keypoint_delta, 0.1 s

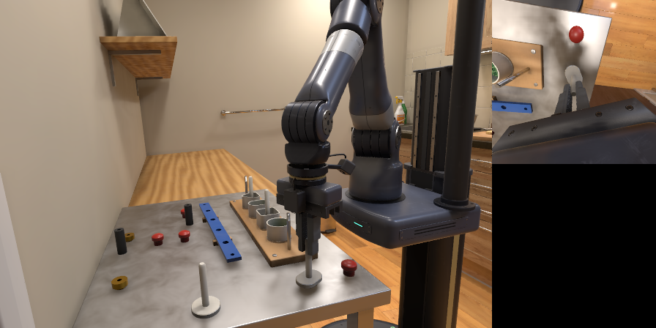R 99 262 509, 0 100 0, 63 0 -77, 11. Base. Camera 342, -1 20 98, 100 6 0

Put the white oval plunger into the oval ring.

R500466500506500491493500507 B500500500
